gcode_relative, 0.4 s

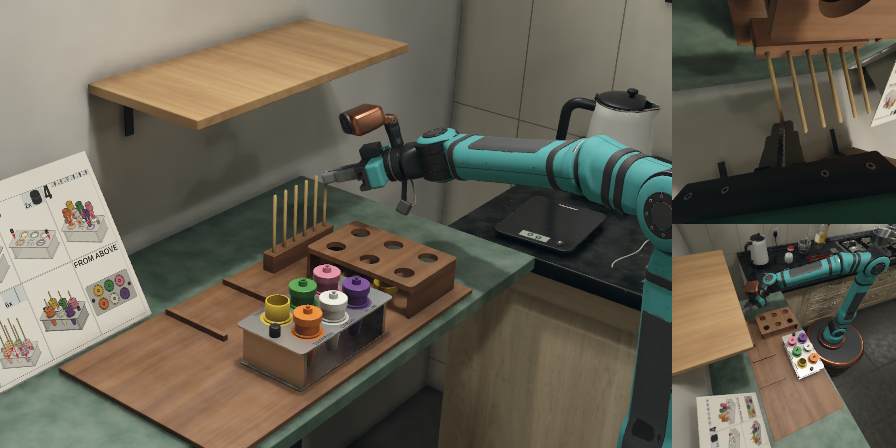R 794 120 1043, 75 56 -35, -60 80 0, 5. Camera -778 1282 1885, 72 -54 -43, -58 -81 4

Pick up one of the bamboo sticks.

G91 G1 X-0.1 Y-0.2 Z20.6 A0.0 B0.0 C0.0 S0.3
